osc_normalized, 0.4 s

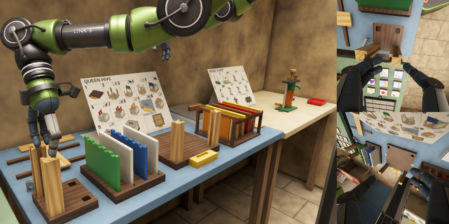R 658 -236 369, -27 50 -82, -14 -87 -48, 75, tips 0 -46 146, 12 46 147, -12 46 147. L 584 461 205, 6 -1 -100, -93 36 -6, 44, tips 0 31 145, 12 -30 146, -12 -30 146. Base. Camera 114 828 455, 40 -87 -29, -90 -43 3

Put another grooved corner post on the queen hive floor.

[0.000, 0.000, 0.000, 0.000, 0.000, 0.000, -0.19, 0.000, 0.000, 0.000, 0.000, 0.000, 0.000, 0.000, 0.000, 0.000, -0.008, 0.002, -0.005, -0.001, 0.007, -0.002, 0.30, 0.000, 0.000, 0.000, 0.000, 0.000, 0.000, 0.000, 0.000, 0.000, 0.000, 0.000, 0.000]
